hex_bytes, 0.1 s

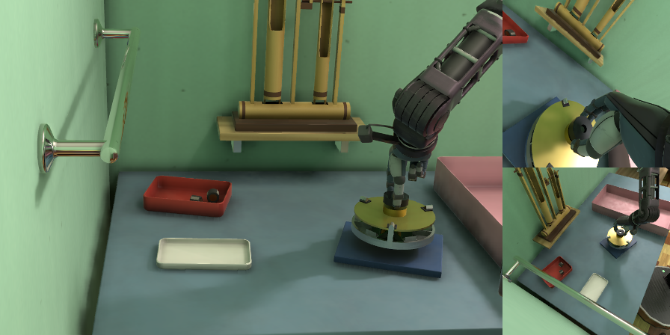R 255 470 1122, 1 100 0, 12 0 99, 35, tips 13 16 104, 20 63 106, 5 63 105, -8 36 47, -18 35 43. Base. Camera 1373, 1 36 93, 100 -4 0

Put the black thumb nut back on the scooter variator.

8008008007FF8007F4C177FD7B981480382480280381D814800800800800800800800800800
